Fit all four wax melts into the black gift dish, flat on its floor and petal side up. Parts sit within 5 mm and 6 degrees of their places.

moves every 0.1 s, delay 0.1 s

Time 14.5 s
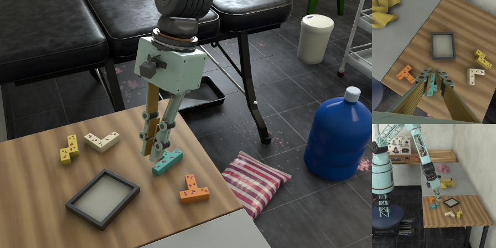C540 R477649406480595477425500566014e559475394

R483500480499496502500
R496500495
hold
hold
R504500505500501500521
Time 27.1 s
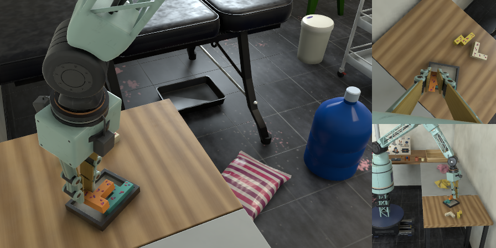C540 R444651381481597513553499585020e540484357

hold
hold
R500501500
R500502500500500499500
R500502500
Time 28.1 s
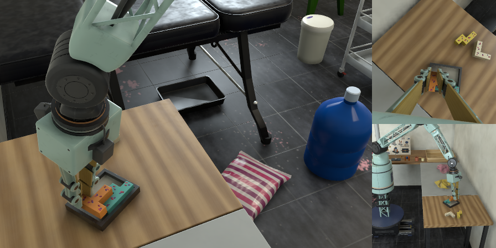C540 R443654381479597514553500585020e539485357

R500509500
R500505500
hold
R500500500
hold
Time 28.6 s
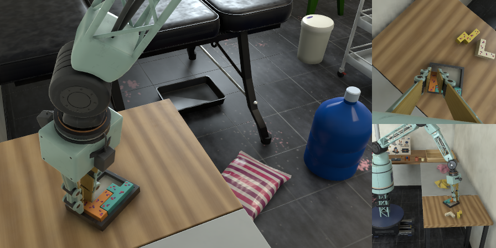C540 R443658381479597514553500585020e538488357

hold
R500500500500501500510
R500500500500501500508
hold
hold
hold
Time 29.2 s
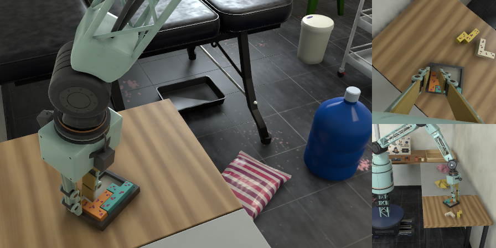C540 R443658381479597514554500584029e538488357

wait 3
R500491501
R499483503500498500500
R493481513499491499500
R487486525499483498529
R483493534499479498500
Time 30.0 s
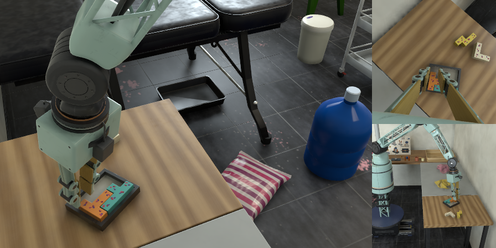C540 R442653383479597513550499587028e540485359

R482495535499478499500
R481498536499477501500
R480499537499476502500
R481500538499476502500
R479504540500475502500
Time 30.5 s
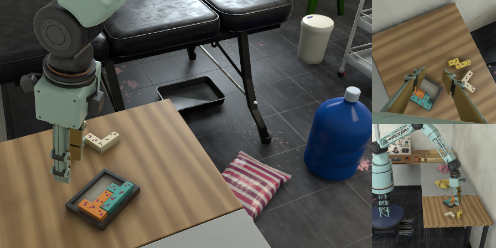C540 R433650401478598502511500599057e539493374

R478507542500473503500
R482510536500477504500
R488512524500485504500
R494509510500493503500
R498505503
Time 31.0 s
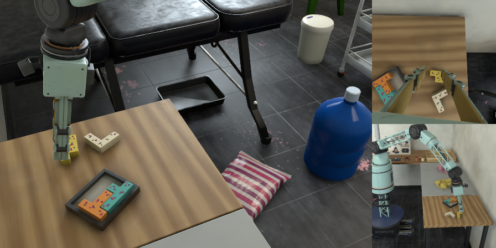C540 R423654419477597492470501595057e535509390

hold
hold
R500501500
R500505500
R499509500
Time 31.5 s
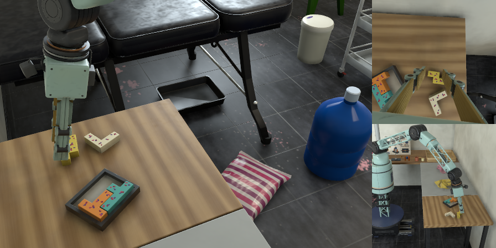C540 R423655420476597492469501595057e535509391

R499511500
R500510500
R501507500
R500505500
hold
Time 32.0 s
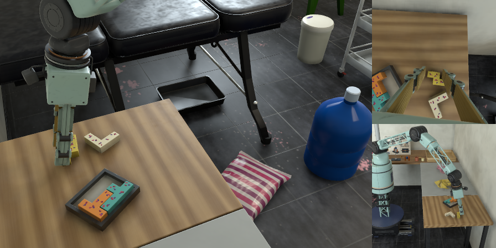C540 R423660420476597492469501595057e534512391

hold
R500500500500500500481
hold
hold
hold
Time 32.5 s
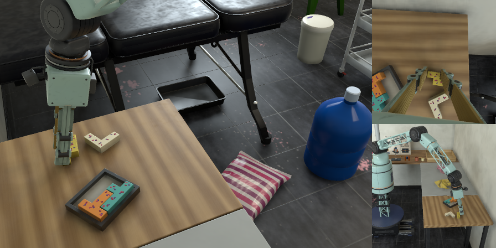C540 R422660420476597492469500595042e534513391

R500500500500500500493
hold
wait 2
R500491500
R501482498500502500500
R507473487500510500500
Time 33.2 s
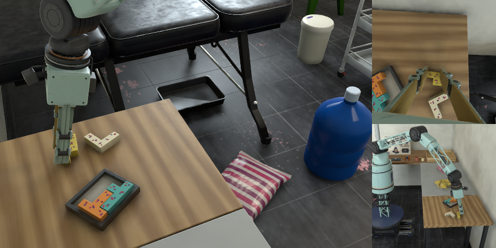C540 R422658420475597492469500595042e534512391

R513473475500519500500
R518480466501524499500
R518489464501525498500
R517497465500525497500
R517499467499524498500
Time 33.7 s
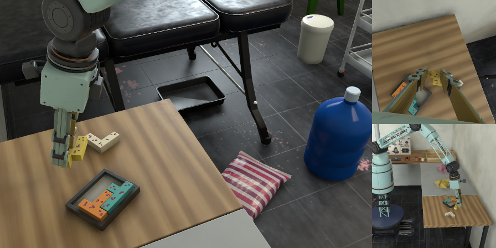C540 R430648406473596501506500600042e540493379

R516500468499523498500
R516503469499523498500
R515504469500523498500
R513507475500519499500
R508510483500512499500
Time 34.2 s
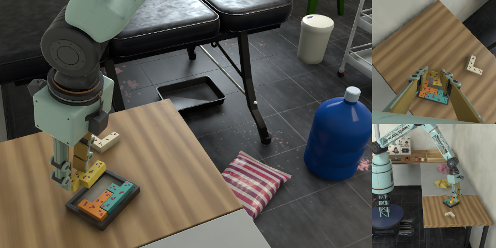C540 R438649390476597511546501589042e541485364

R504509492499506499500
R502505497
R501501500500501500500
hold
R500500500500500500500
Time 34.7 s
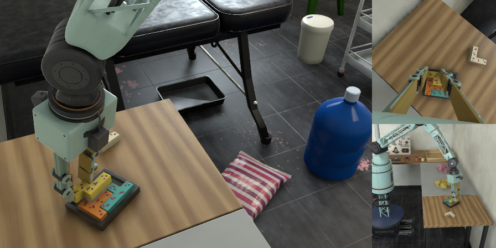C540 R440652386478597513554501584042e540486360

hold
hold
hold
R500501500
R500502500
R500504500
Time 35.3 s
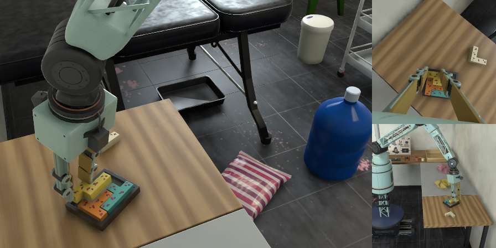C540 R440652386478597513554501584042e539486360

R500505500
R500507500
R500508500
R500509500
R500508500
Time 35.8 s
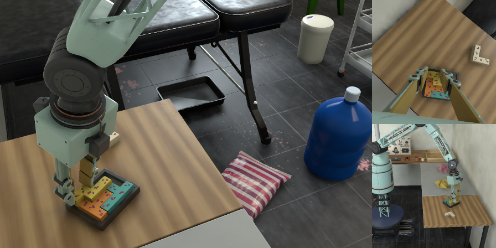C540 R440656386478597513554501584042e538488361

R500506500
R500503500
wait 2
R500500500500500500510
R500500500500500500508
hold
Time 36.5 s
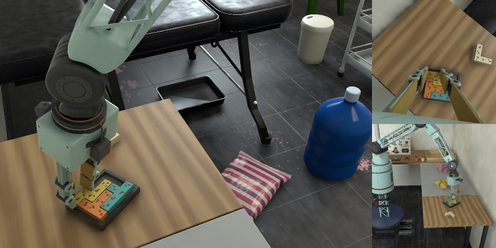C540 R440658386478597513554501584042e537490361

hold
hold
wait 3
R500493500
R500486502500498500500
R502483512501490497500
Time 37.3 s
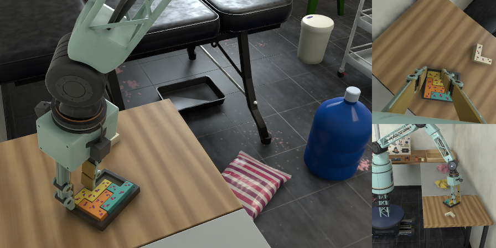C540 R440657386478597513554501584050e538489361

R504488524502480494485
R506493532502474492500
R507496534502472492500
R506498535502471493500
R506499536502470493500
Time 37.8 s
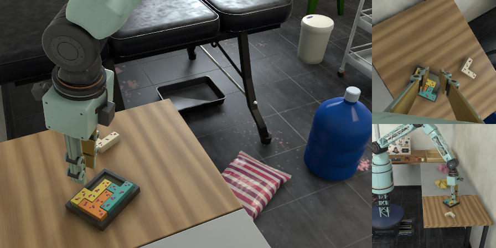C540 R442651398484598510521494598035e540488369

R507500536501470493500
R507501537501469493500
R507502538501468494500
R506502538500468494500
R507505538499468494500
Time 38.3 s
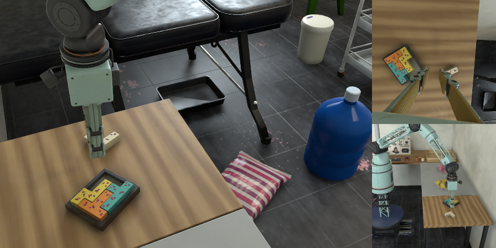C540 R446651418492600504465493593035e540495383

R506507536499469494500
R506509529499475496500
R503510518500484498500
R502509509500492499500
R500504503
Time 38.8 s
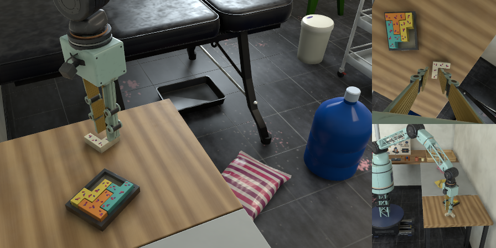C540 R449655434500600499425501566035e539506395

hold
hold
hold
hold
R500505500
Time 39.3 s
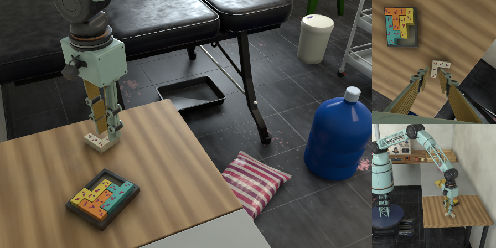C540 R449656435500600500423501564035e539507395

R499509500
R499510500
R500506500
R500504500
R500503500
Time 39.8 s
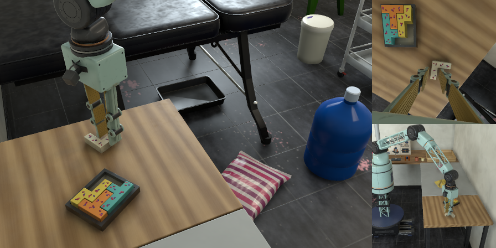C540 R448659435500600500424501564035e538509396

R500502500
R500500500500500500481
R500500500
hold
hold
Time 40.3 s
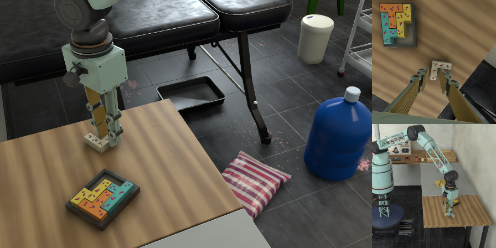C540 R448660435500600500424501564032e537509396

hold
R500500500500500500493
hold
hold
R500491500
R500483499500503500500
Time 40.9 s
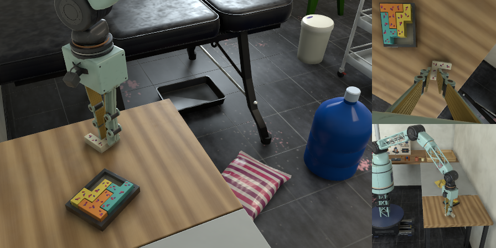C540 R448660435500600500424501564020e537509396

R500479494500514500500
R499483488500525500500
R499486485500533499500
R500489484500536499500
R500495484500537499500
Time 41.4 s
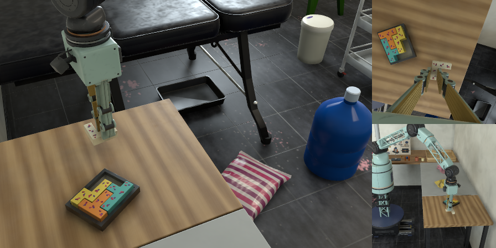C540 R448651430500600500454500589020e539502392

R499495483500537500500
R498494483500536500500
R499496483499536500500
R500498484499537500500
R500498484499537500500
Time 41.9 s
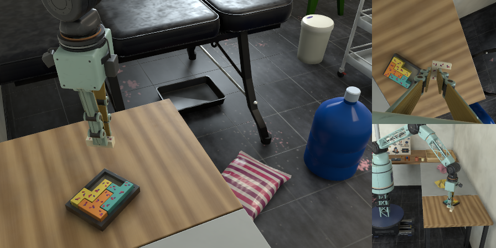C540 R448649421500600500519500598020e539498387

R500498484499537500500
R499499483500537500500
R499499483500537500500
R499499483500537500500
R500499484499536500500
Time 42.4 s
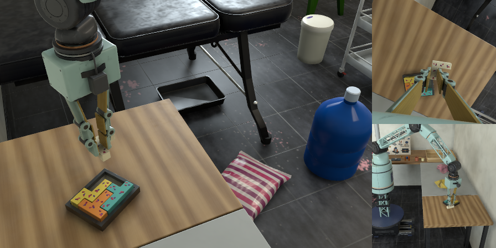C540 R448648412500600500577500564020e539496382

R500500484499536500500
R499501484499537500500
R499502483500537499500
R499502483500537499500
R500503484500537500500
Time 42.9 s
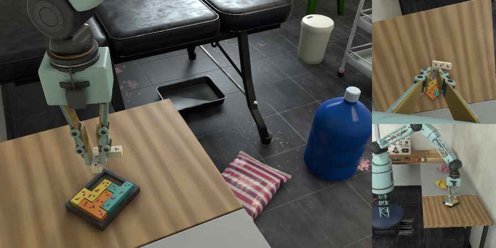C540 R447649404500600500600500501020e539494377

R500504484500535500500
R500505486500532500500
R499507490500523500500
R500508494499514500500
R500506497499506500500
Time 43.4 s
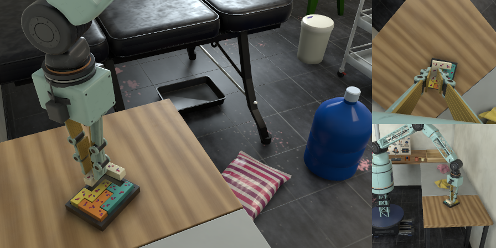C540 R447651397500600501586500450020e537494372

hold
R500499500500500501500
hold
R500500500
hold
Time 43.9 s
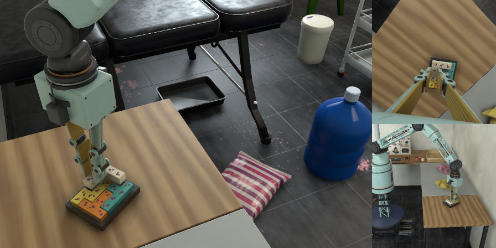C540 R447652396499600500585501447020e537494372

R500501500500501500500
R499502500
R499503500501501500500
R500505500
R500505500
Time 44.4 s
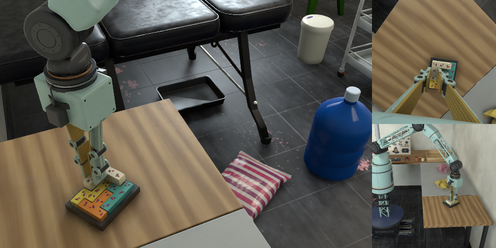C540 R447653396499600500584501445020e537495372

R500507500
R500507500
R500505500
R500503500
R500502500
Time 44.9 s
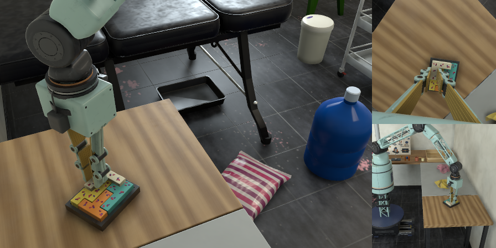C540 R447657396499600501584501446020e536497372

hold
hold
hold
R500500500500500500510
R500500500500500500508
hold
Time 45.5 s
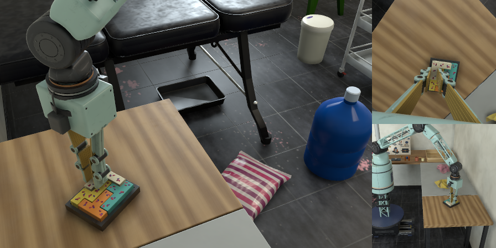C540 R447657396499600501584501446023e535497372

hold
hold
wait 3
R500494500
R501486499500500502500
R502473499501500507500
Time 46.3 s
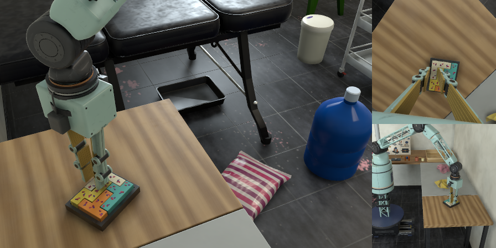C540 R447656396499600501584501446028e536497372

R503463499503500511540
R506456499503500513540
R508455498503500513540
R512457498503500513540
R513461496503500512540
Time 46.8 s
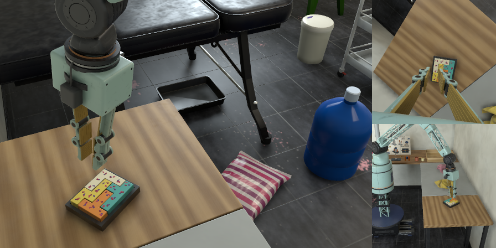C540 R449638396480598505582519446028e550475369

R511471497502500508540
R507482498501500504540
R502493500500500501540
R501499500500500500540
R500500500500500499540
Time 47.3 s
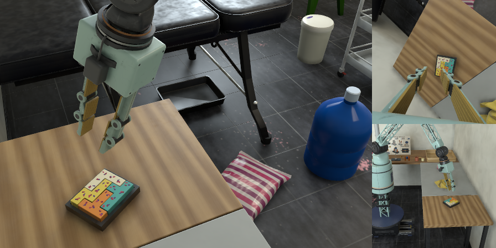C540 R454624394466594508578533447054e562460366

R500500500500500499540
R499500500500500500540
R500501500500500500540
R500500500500500500540
R500500500500500500540
